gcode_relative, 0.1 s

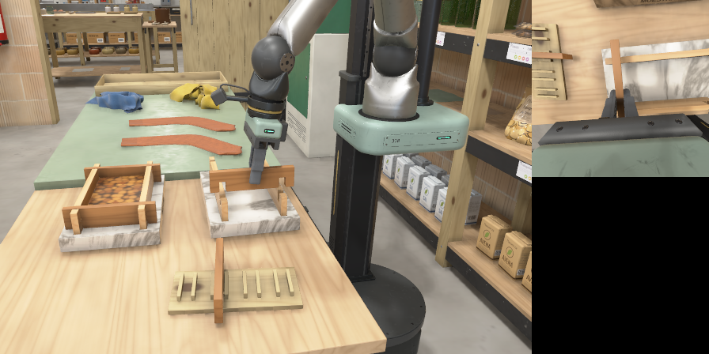R 376 -441 109, 0 -15 -99, -100 0 0, 11. Camera 1165 -585 443, -90 19 -39, 20 98 1

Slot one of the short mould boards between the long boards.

G91 G1 X0.0 Y0.0 Z-2.2 A0.0 B0.0 C0.0 S0.0
